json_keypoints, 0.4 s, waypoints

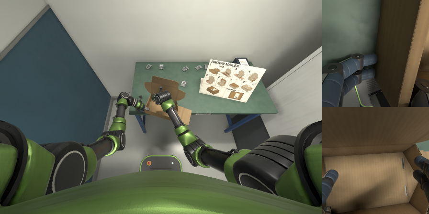R 579 -15 120, 40 -29 -87, -30 -94 18, 116, tips 0 -67 146, 12 66 146, -12 66 146. L 537 134 13, 7 -32 -94, -26 -92 29, 4, tips 0 15 143, 12 -6 143, -12 -6 141. Base. Head 0 62. Camera 93 0 913, 47 0 -88, 0 -100 0
{"right": {"points": [530.9, 20.2, 224.7, 599.1, 48.7, 108.4, 557.9, -78.5, 132.3], "thumb": [0.0, -67.1, 145.5], "index": [11.5, 65.7, 146.4], "middle": [-11.5, 65.8, 146.5]}, "left": {"points": [528.9, 172.8, 126.1, 533.6, 123.3, 16.3, 539.9, 145.2, 9.3], "thumb": [0.0, 15.1, 143.3], "index": [11.5, -5.5, 142.7], "middle": [-11.5, -6.1, 140.6]}, "base": [0.0, 0.0, 0.000], "head": [0.001, 1.082]}

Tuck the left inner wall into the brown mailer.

{"right": {"points": [507.2, -84.3, 221.8, 575.7, -55.7, 105.6, 534.5, -183.1, 129.5], "thumb": [0.0, -67.2, 145.4], "index": [11.5, 65.2, 146.3], "middle": [-11.5, 66.5, 146.6]}, "left": {"points": [530.1, 180.3, 110.2, 533.3, 124.3, 3.6, 538.3, 142.2, -3.7], "thumb": [0.0, -11.5, 129.3], "index": [11.5, 7.1, 135.9], "middle": [-11.5, 5.6, 137.3]}, "base": [-0.1, 0.1, 0.000]}
